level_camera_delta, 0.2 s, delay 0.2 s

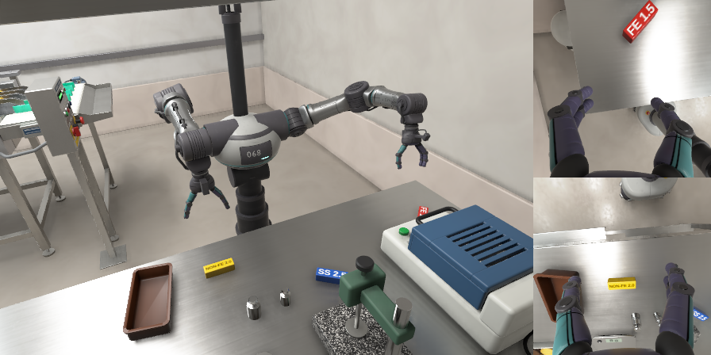R -171 472 645, 0 100 0, 92 0 38, 83, tips 0 -50 96, 8 49 97, -8 49 97. L 395 494 851, 2 94 -35, -98 -4 -18, 60, tips 0 36 96, 8 -35 97, -8 -35 97. Camera 593, -3 52 86, 100 6 0

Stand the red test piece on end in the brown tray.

R500500500 L516526414458522493486t500494501i500507500m500507500
